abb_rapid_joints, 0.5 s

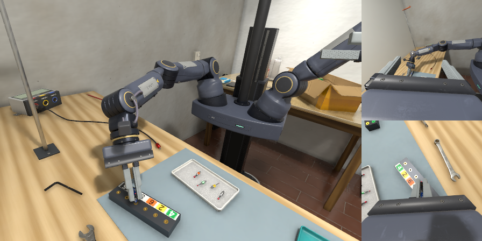R joints 2 86 53 20 138 -59 -51, 777 -16 48, 35 54 -76, 84 -54 0, 6. L joints 69 20 49 84 52 89 58, 456 280 389, 27 -96 -7, -92 -23 -32, 110. Torso joints 463. Camera 994 224 405, -77 -46 -45, -54 84 7
T_ROB_R: MoveAbsJ [2.2,85.5,52.8,20.3,137.5,-58.8,-50.7], vmax, fine, tool0;
T_ROB_R: g_MoveTo 6.2;
T_ROB_L: MoveAbsJ [68.8,19.6,49.4,84.2,51.8,89.3,58.1], vmax, fine, tool0;
T_ROB_L: g_MoveTo 110.0;
Set_torso [463.0];

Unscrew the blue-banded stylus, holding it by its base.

T_ROB_R: MoveAbsJ [2.3,85.6,52.9,20.4,137.5,-58.7,-51.2], vmax, fine, tool0;
T_ROB_R: g_MoveTo 14.2;
T_ROB_L: MoveAbsJ [68.7,19.7,49.3,84.2,51.8,89.3,58.1], vmax, fine, tool0;
